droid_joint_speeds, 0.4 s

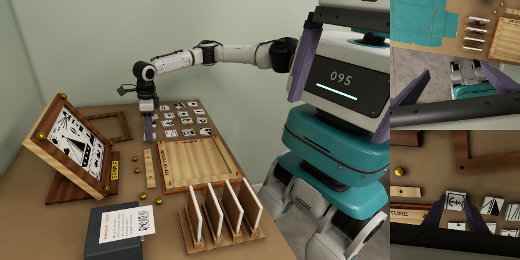R joints 59 71 -63 87 81 -87 36, 447 -478 878, -1 0 -100, -38 -93 0, 47. L joints 144 27 -104 95 138 -98 65, 358 105 1237, 0 0 -100, 0 -100 0, 128. Torso joints 386. Base. Camera 708 259 1391, -46 -71 -53, -85 52 5

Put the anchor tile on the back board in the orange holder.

[0.11, 0.06, 0.08, 0.41, 0.09, -0.26, -0.02, 0.71, 0.00, 0.00, 0.00, 0.00, 0.00, 0.00, 0.00, 0.00, 0.000, 0.000, 0.000, 0.000]
